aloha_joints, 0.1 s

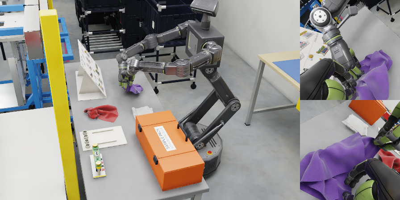R joints 74 2 -77 37 102 -64 -63, 589 45 14, 1 0 -100, 3 100 0, 13, tips 15 34 123, 23 62 124, 6 63 124, -10 40 61, -21 40 55. L joints 91 35 -96 67 123 -60 -55, 582 142 108, 0 -1 -100, -22 98 -1, 0, tips 15 -45 123, 23 -56 125, 6 -55 125, -10 -43 56, -22 -42 51. Torso joints 421. Base. Camera 965 2027 1257, -22 -80 -55, -97 25 3
[1.581, 0.607, -1.681, 1.163, 2.142, -1.053, -0.964, 0.00, 0.015, -0.045, 0.123, 0.023, -0.056, 0.125, 0.006, -0.055, 0.125, -0.010, -0.043, 0.056, -0.022, -0.042, 0.051, 1.289, 0.029, -1.341, 0.646, 1.788, -1.124, -1.102, 0.14, 0.015, 0.034, 0.123, 0.023, 0.062, 0.124, 0.006, 0.063, 0.124, -0.010, 0.040, 0.061, -0.021, 0.040, 0.055, 0.421, 0.000, 0.000, 0.000]

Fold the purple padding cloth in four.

[1.581, 0.606, -1.680, 1.159, 2.143, -1.055, -0.966, 0.00, 0.018, -0.061, 0.115, 0.022, -0.047, 0.121, 0.006, -0.046, 0.120, -0.010, -0.043, 0.056, -0.021, -0.041, 0.051, 1.284, 0.024, -1.344, 0.633, 1.786, -1.124, -1.109, 0.27, 0.015, 0.026, 0.125, 0.023, 0.067, 0.126, 0.006, 0.068, 0.126, -0.010, 0.041, 0.065, -0.021, 0.039, 0.059, 0.421, 0.000, 0.000, 0.000]
